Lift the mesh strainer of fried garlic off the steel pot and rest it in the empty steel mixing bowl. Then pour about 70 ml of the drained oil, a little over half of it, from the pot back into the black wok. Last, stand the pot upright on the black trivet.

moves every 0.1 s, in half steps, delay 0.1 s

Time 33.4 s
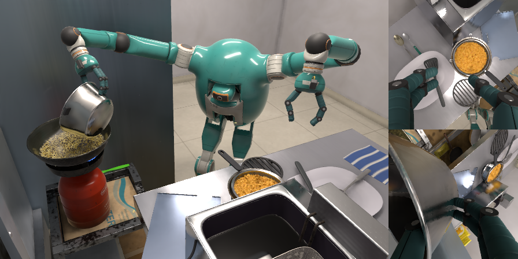C533 R413632517546577456586449502000t500492645i512507647m488505646e416611607 L589628469489594468405500530051t500534646i512466646m488467647e646596538

hold
hold
hold
hold
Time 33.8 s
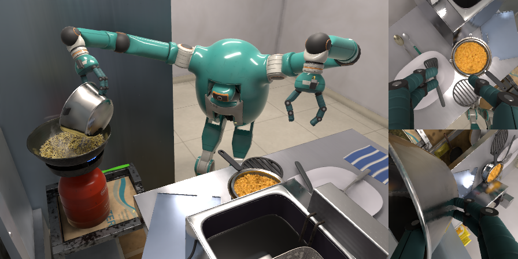C533 R413632517546577456586449502000t500492645i512507647m488505646e416611607 L589628469489594468405500530051t500534646i512466646m488467647e646596538

hold
hold
hold
hold
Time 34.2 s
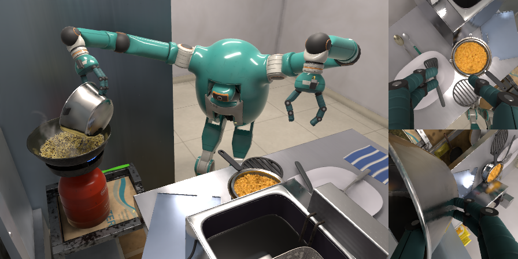C533 R413632517546577456586449502000t500492645i512507647m488505646e416611607 L589628469489594468405500530051t500534646i512466646m488467647e646596538

hold
hold
hold
hold
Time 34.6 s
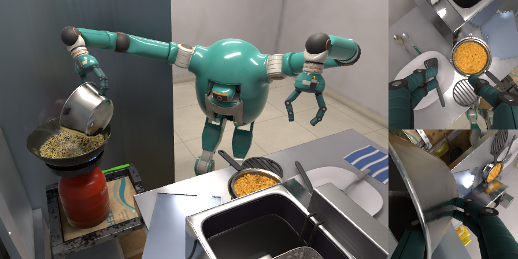C533 R413632517546577456586449502000t500492645i512507647m488505646e416611607 L589628469489594468405500530051t500534646i512466646m488467647e646596538

hold
hold
hold
hold
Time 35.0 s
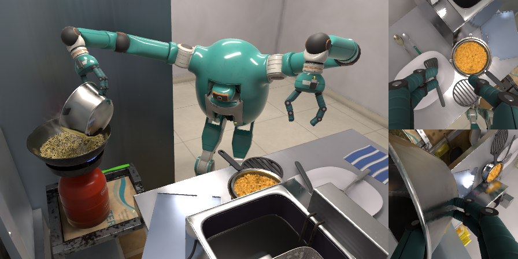C533 R413632517546577456586449502000t500492645i512507647m488505646e416611607 L589628469489594468405500530051t500534646i512466646m488467647e646596538

hold
hold
hold
hold
